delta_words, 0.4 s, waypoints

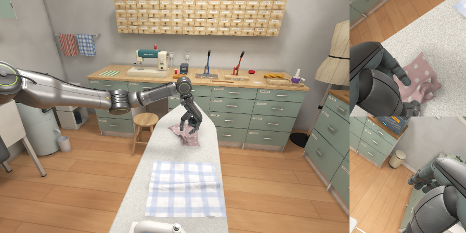R 51 -99 209, 0 100 0, 99 0 -14, 114, tips 18 -13 147, 25 124 148, 5 125 149, -15 125 145, -33 123 122. L 68 525 803, -38 92 3, -92 -38 3, 18, tips 18 -31 148, 18 -81 149, 8 -52 88, -12 -48 78, -25 -47 71. Camera 1469, 0 48 88, 100 -1 0

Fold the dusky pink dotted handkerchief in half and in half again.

R right 0 tipaway 0 L left 84 up 12 away 112 tipnear 1 ccw 4 tipright 22 close 1t500500500i500502500m500500500r500500500l500500500
